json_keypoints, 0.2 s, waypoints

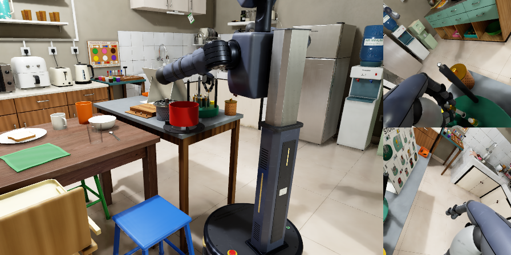R 516 -239 1133, 0 0 -100, 100 0 0, 95, tips 15 -8 124, 24 102 126, 7 101 125, -10 40 66, -22 39 60. L 500 -15 966, -5 -5 -100, 17 98 -5, 1, tips 15 -36 124, 25 -54 125, 6 -50 125, -10 -43 56, -22 -42 51. Base. Camera -848 843 1248, 83 -45 -32, -48 -88 0
{"right": {"points": [516.3, -239.0, 1253.1, 459.0, -238.7, 1133.1, 573.5, -238.5, 1133.1], "thumb": [14.6, -8.1, 124.2], "index": [23.6, 101.6, 125.7], "middle": [6.7, 101.2, 125.3], "ring": [-10.0, 40.0, 65.8], "little": [-21.8, 38.8, 59.7]}, "left": {"points": [506.0, -9.3, 1085.5, 502.0, -4.5, 965.2, 498.5, -24.9, 966.3], "thumb": [14.5, -36.5, 123.7], "index": [24.6, -54.1, 125.4], "middle": [6.1, -50.2, 124.6], "ring": [-10.0, -43.2, 55.9], "little": [-21.7, -41.6, 51.3]}, "base": [0.0, 0.0, 0.000]}

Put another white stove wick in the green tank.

{"right": {"points": [517.0, -238.8, 1253.2, 459.8, -238.6, 1133.2, 574.2, -238.4, 1133.1], "thumb": [14.7, -8.1, 124.4], "index": [23.5, 101.5, 125.7], "middle": [6.7, 101.5, 125.2], "ring": [-10.1, 40.1, 65.0], "little": [-21.3, 39.2, 59.3]}, "left": {"points": [504.6, -10.4, 1079.6, 502.0, -4.8, 959.3, 498.6, -24.5, 960.2], "thumb": [16.4, -49.0, 119.8], "index": [21.8, -43.9, 121.4], "middle": [5.9, -45.4, 121.8], "ring": [-10.4, -42.7, 56.0], "little": [-21.2, -41.6, 51.3]}, "base": [-0.4, 0.0, 0.000]}
